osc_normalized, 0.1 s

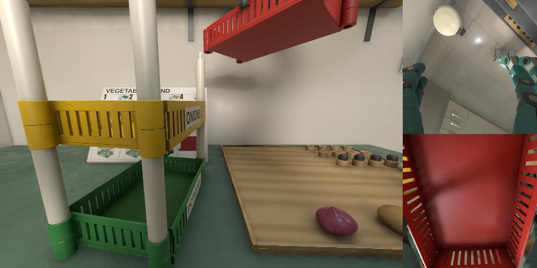R 421 -421 1251, -9 3 -100, 5 -100 -3, 126, tips 0 -93 133, 12 93 135, -12 92 135. L 234 521 1116, 0 0 -100, 0 -100 0, 126, tips 0 75 145, 12 -74 147, -12 -74 147. Base. Head -36 12. Camera 183 -55 1069, 79 -57 -21, -59 -81 0

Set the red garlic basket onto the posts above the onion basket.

[0.035, 0.156, 0.019, -0.026, -0.021, -0.144, -1.00, 0.000, -0.010, -0.002, 0.000, 0.000, 0.000, 0.000, 0.000, 0.000, 0.000, 0.000, 0.000, 0.000, 0.000, 0.000, -1.00, 0.000, 0.000, 0.000, 0.000, 0.000, 0.000, 0.000, 0.000, 0.000, 0.000, 0.000, 0.000, 0.000, 0.000]
